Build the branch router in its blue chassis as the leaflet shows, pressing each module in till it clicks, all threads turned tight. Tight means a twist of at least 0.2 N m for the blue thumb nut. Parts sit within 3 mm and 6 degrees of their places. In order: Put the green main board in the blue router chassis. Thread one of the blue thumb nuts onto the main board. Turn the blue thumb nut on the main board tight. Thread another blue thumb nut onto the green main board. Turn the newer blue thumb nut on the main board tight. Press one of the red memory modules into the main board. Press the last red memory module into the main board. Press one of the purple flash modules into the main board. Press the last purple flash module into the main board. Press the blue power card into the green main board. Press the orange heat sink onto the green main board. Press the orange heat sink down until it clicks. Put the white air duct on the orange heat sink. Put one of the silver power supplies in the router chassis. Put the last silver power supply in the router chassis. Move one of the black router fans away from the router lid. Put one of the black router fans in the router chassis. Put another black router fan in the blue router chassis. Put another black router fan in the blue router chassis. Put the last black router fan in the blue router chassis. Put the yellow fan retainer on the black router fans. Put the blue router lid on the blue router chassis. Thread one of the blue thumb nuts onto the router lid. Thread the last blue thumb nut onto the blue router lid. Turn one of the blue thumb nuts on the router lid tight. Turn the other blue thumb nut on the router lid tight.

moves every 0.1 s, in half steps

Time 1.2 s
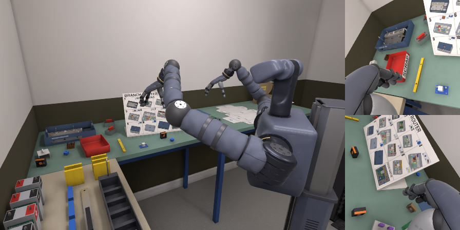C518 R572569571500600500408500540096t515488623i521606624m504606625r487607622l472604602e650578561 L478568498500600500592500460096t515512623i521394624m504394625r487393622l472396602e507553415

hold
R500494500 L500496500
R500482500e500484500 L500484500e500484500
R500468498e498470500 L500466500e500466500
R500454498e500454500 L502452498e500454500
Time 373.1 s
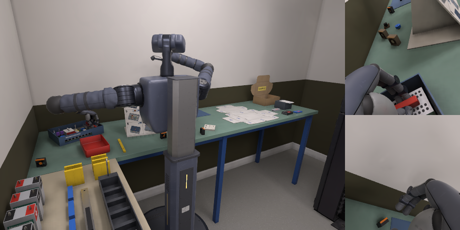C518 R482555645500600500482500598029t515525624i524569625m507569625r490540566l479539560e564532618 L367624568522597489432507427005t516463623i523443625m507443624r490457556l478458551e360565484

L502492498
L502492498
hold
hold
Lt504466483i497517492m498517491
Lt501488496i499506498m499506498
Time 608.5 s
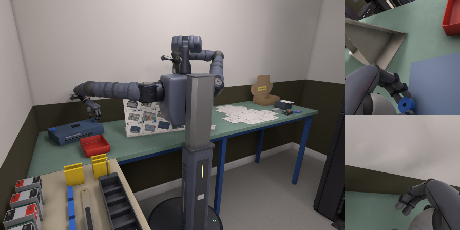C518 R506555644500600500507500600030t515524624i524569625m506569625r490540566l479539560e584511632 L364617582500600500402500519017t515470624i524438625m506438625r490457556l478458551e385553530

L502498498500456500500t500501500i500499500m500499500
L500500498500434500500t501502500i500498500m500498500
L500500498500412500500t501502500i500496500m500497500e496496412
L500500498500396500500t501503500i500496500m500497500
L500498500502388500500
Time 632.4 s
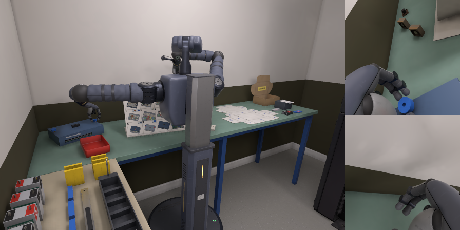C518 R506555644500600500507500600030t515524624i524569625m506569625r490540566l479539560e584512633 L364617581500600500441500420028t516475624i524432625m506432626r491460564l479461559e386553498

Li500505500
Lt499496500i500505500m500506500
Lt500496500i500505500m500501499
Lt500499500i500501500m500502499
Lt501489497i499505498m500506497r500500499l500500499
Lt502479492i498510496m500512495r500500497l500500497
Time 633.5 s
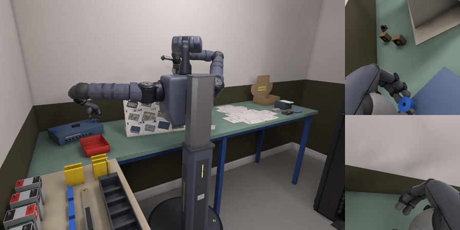C518 R506555644500600500507500600030t515524624i524569625m506569625r490540566l479539560e584512633 L363617582499600501414500449017t520469624i524436625m505437625r490460561l479460555e384552507

L502498498498604500500t497476491i498513496m501512495r500499497l500500498
L504498496498604500500t494476490i497514495l500500498
L504498494498598500500t490477491i497515495r500499497l500499498
L503498492498564500500t487477491m501508496l500499498e510494555
Le505494518
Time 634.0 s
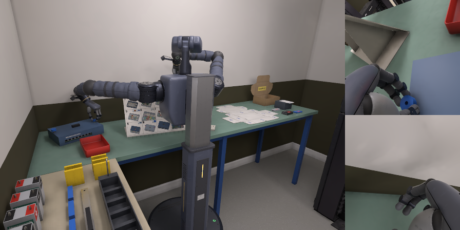C518 R506555645500600500507500600030t515524624i524569625m506569625r490540566l479539560e584512633 L364617583500600501402500520013t527467623i523436625m505442624r490459557l478459552e385552531

L501496488t483477491m501505497r500499499l500499499
Lt482477490
L501498488498502500500t489482493i499512496m501504497
Lt495494499i500504499m501502499
L501498492t500501500i500499500m500499500r500501500l500501500
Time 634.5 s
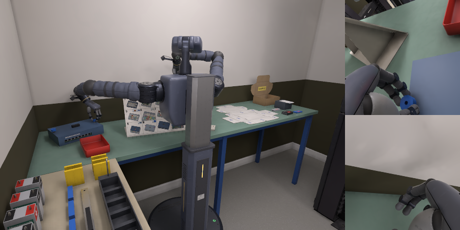C518 R506555644500600500507500600030t515524624i524569625m506569625r490540566l479539560e584512633 L364617582501600501402501521014t528467623i524435626m504441624r490458556l478458551e385552531

Lt500503500i500498500m500498500
Lt499504500i499497500m500496500
Lt499505500i500497500m500495500
Lt494505501i500497500m501492500r500501502l501500502
Lt491504501i500499500m501491500r500501506l501501505
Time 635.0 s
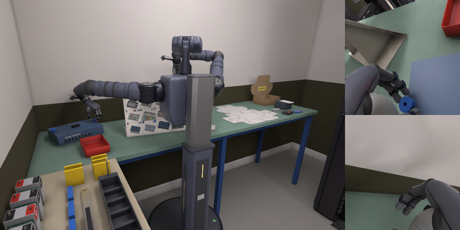C518 R506555644500600500507500600030t515524624i524569625m506569625r490540566l479539560e584512633 L364617581500600500402500521026t525473624i523430626m504434625r490460558l478459552e385552530

Lt491503501m502494501r500501505l501501504
Lt493502501m501498501
L500494500t496501500m501501500r500499504l500500502
L500470500
L500446500t499500500i501500500
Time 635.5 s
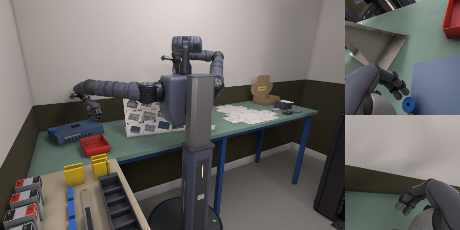C518 R506555644500600500507500600030t515524624i524569625m506569625r490540566l479539560e584512633 L364613581500600500402500521030t516476624i523431626m506430625r490460565l478460557e385551530

L500440500t499500500r500500502l500500502
L502452498
L502472498
L500490500l501500501
hold
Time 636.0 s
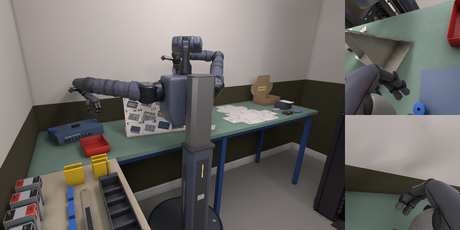C518 R506555644500600500507500600030t515524624i524569625m506569625r490540566l479539560e584512633 L364604581500600500402500521030t515476624i524431626m506431625r490460566l479460559e385548528

hold
hold
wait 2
L500500502
hold
hold
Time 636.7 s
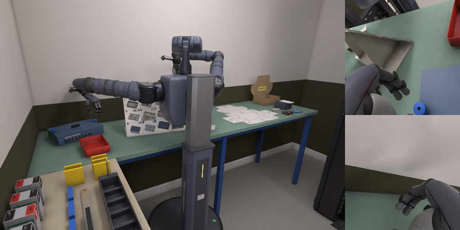C518 R506555644500600500507500600030t515524624i524569625m506569625r490540566l479539560e584512633 L364604582500600500402500521030t515476624i524431626m506431625r490460566l479460559e385548529

hold
L494500494500482500500t500501500i500499500m500499500e499494484
L487500485500462500500
L479500477500444500500
L476502472500428500500t500501500
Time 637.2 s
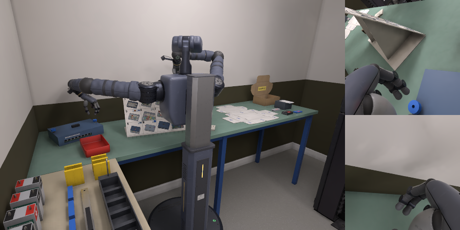C518 R506555644500600500507500600030t515524624i524569625m506569625r490540566l479539560e584511633 L361605578500600500401500490032t515477624i524430626m506430625r490460566l479460559e385548523

L474502470500420500500
L474500470502420500500
L474500470502420500500e506506408
L474500470500420500500
L474500472500420500500
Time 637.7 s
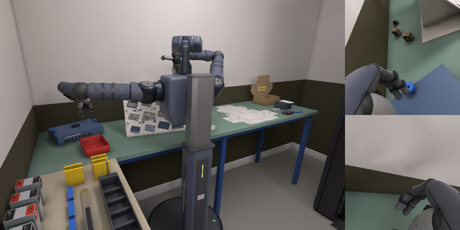C518 R506555644500600500507500600030t515524624i524569625m506569625r490540566l479539560e584511633 L353605570500600500434500425032t515477624i524430626m506430625r490460566l479460559e386550499

L474502472500418500500
L474500470500418500500
L474500470500420500500
L474500472500420500500
L474502472500418500500e530528446
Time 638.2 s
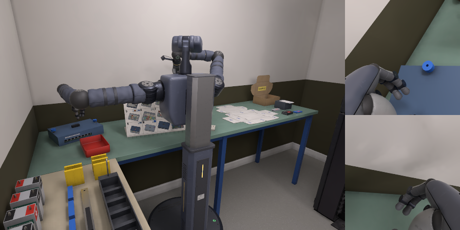C518 R506555644500600500507500600030t515524624i524569625m506569625r490540566l479539560e584511633 L346605562500600500504500400032t515477624i524430626m506430625r490460566l479460559e392556478

L474502470500418500500
L474502472500418500500
L474502472500418500500
L474500472500420500500
L474500472500420500500
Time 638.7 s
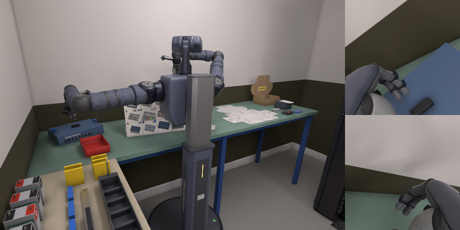C518 R506555644500600500507500600030t515524624i524569625m506569625r490540566l479539560e584511633 L339606555500600500571500429032t515477624i524430626m506430625r490460566l479460559e398560469

L474502470500418500500
L472502470500418500500e493498512
L472502472500418500500e486500523
L472500474498418500500
L472502472498418500500
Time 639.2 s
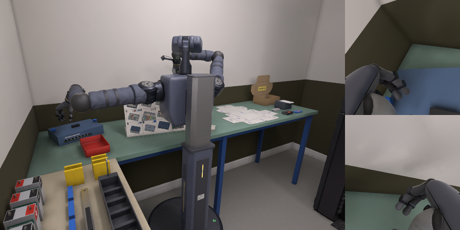C518 R506555644500600500507500600030t515524624i524569625m506569625r490540566l479539560e584511633 L332606547500600501600500497032t515477624i524430626m506430625r490460566l479460559e396559473

L474502472498418500500
L474502472498418500500
L474502472500418500500
L474502472500418500500
L474502472498418500500
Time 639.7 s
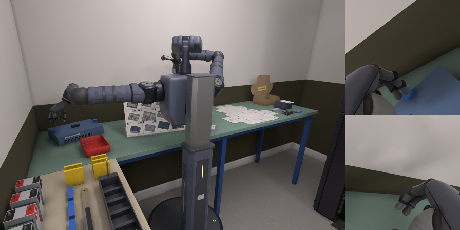C518 R506555644500600500507500600030t515524624i524569625m506569625r490540566l479539560e584511633 L325607539500600501574500567032t515477624i524430626m506430625r490460566l479460559e389554486

L474502472498420500500
L476500474500426500500
L477500476500434500500e488488563
L483500481500450500500e491488551
L489498487500466500500
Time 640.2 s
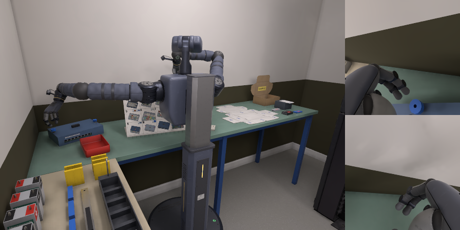C518 R506555644500600500507500600030t515524624i524569625m506569625r490540566l479539560e584511633 L319607533500600501524499597032t515477624i524430626m506430625r490460566l479460559e385551502

L496500494498482500500
hold
L500500500500500500500
hold
L500502500t500499500
L500518500
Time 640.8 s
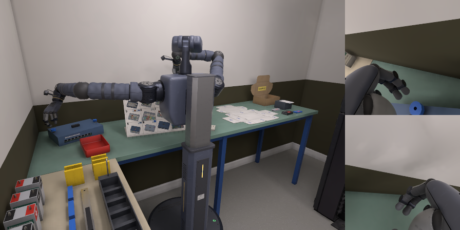C518 R506555644500600500507500600030t515524624i524569625m506569625r490540566l479539560e584511633 L319608532500600500520500598032t515477624i524430626m506430625r490460566l479460559e385551505

L498536500
L498542500
L500536502
L500520500
L500506500
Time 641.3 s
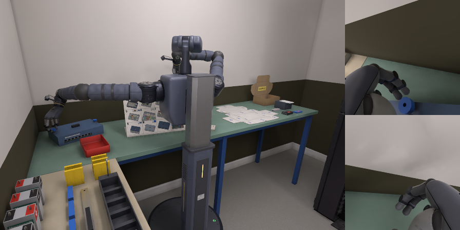C518 R506555644500600500507500600030t515524624i524569625m506569625r490540566l479539560e584511633 L318616533500600500520500598031t515476624i524430626m506430625r490460566l479460559e384553507

hold
hold
L500500498500510500500t500496500i500505500m500504500
L502500498500522500500t500495500i500506500
L502498498500540500500t500495500i500506500m500504500
L500498500500560500500t500495500i500506500m500504500
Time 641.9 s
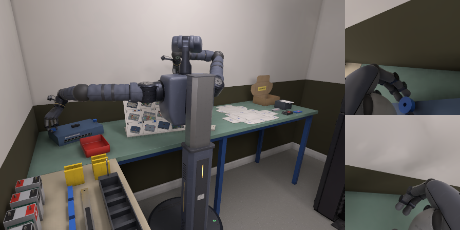C518 R506555644500600500507500600030t515524624i524569625m506569625r490540566l479539560e584511633 L318616533500600500536500593023t515473625i524435626m506433625r490460566l479460559e385553501

L500500500500584500500t499500500i500506500m500504501
L500500498502602500500m500504500
L502500498502612500500t499494498i499504498m500501499
L502500498500612500500t501482495i498508497m500505497r500500498l500500498e544520405
L502500500500610500500t502472490i497513495m500509496r500500497
